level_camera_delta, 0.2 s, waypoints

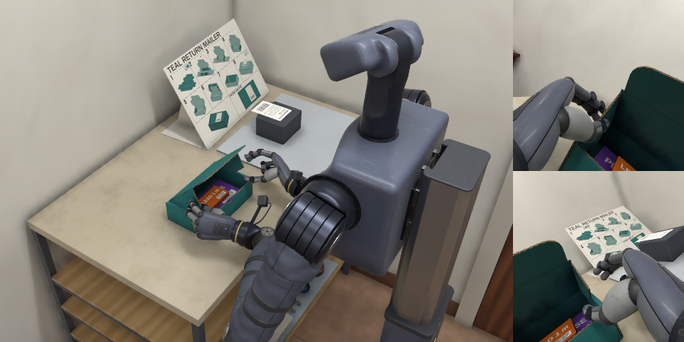R -19 1058 1300, -94 27 19, 7 -38 92, 52, tips 15 13 124, 24 81 126, 6 80 125, -10 40 66, -21 39 59. L -162 1057 1136, -55 20 81, 80 38 46, 1, tips 17 -37 124, 24 -57 127, 6 -51 126, -10 -43 56, -22 -42 51. Base. Camera 1980, 0 64 77, 100 0 0

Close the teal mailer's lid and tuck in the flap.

R511491509493495478499t500500500m500500500r500500500l500500500 L501504502498501500499t493487495i497511496m500501499r500501500l500500500 B500500500
